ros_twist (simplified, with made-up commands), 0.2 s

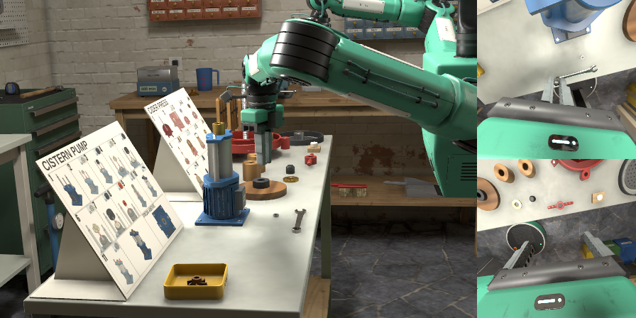R 431 -546 322, 0 0 -100, 0 -100 0, 110. L 522 92 172, 0 0 -100, -44 -90 0, 12. Base. Camera 294 1576 521, 19 -96 -23, -98 -18 -4

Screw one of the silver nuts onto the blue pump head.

right_twist: {linear: {x: 0.000, y: 0.000, z: 0.000}, angular: {x: 0.00, y: 0.00, z: 0.00}}
right_gripper: {position: 0.110}
left_twist: {linear: {x: 0.101, y: -0.109, z: 0.179}, angular: {x: 0.00, y: -0.02, z: 1.36}}
left_gripper: {position: 0.000}
cmd_vel: {linear: {x: 0.000, y: 0.000}, angular: {z: 0.00}}
